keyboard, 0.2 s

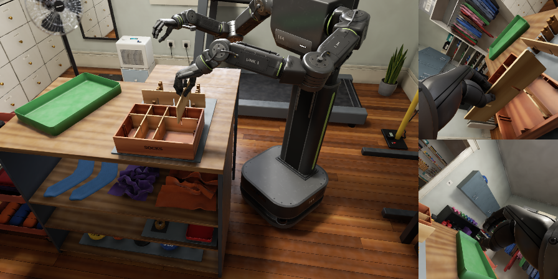R -241 506 1322, -54 64 -55, -45 -77 -46, 20, tips 12 23 104, 20 55 105, 6 56 105, -9 34 55, -18 33 50. L -101 538 894, -22 96 -17, 97 19 -16, 0, tips 12 -32 104, 19 -43 105, 5 -43 105, -9 -36 47, -19 -35 43. Base. Camera 1320, -1 64 77, 100 2 0

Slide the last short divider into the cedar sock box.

B 24 9 -1.8
